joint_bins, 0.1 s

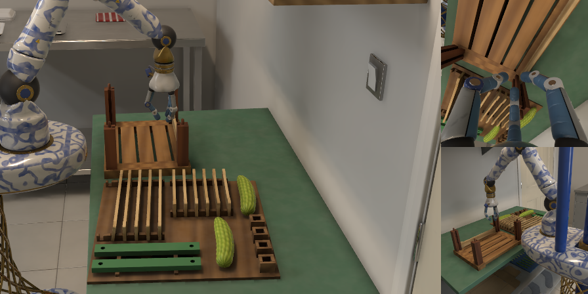R joints -25 23 -15 110 9 48 7, 472 102 168, 0 2 -100, 100 -2 0, 25, tips 0 -21 147, 18 10 147, -18 10 146. Torso joints 572. Base. Camera 345 -1760 956, 15 89 -43, 99 -15 2

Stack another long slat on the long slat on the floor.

134 124 126 138 128 122 120 46 128 128 128 128 128 128 128 128 128 128 128 128 128
